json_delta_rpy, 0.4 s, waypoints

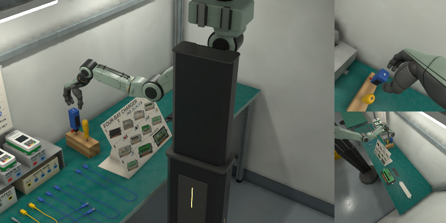R 46 762 265, 0 -1 -100, 23 97 -1, 53, tips 19 20 149, 31 92 150, 8 93 150, -13 48 80. Base. Camera -1446 -547 1428, 75 39 -53, 47 -88 0

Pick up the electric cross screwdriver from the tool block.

{"arm": {"position": {"x": -1.6, "y": 14.3, "z": -15.2}, "rotation": {"roll": 0.5, "pitch": 0.0, "yaw": 0.0}, "thumb": {"thumb_x": -0.1, "thumb_y": 0.0, "thumb_z": 0.0}, "index": {"index_x": 0.0, "index_y": 0.1, "index_z": 0.0}, "middle": {"middle_x": 0.2, "middle_y": 0.0, "middle_z": 0.0}, "ring": {"ring_x": 0.0, "ring_y": 0.0, "ring_z": 0.1}}}
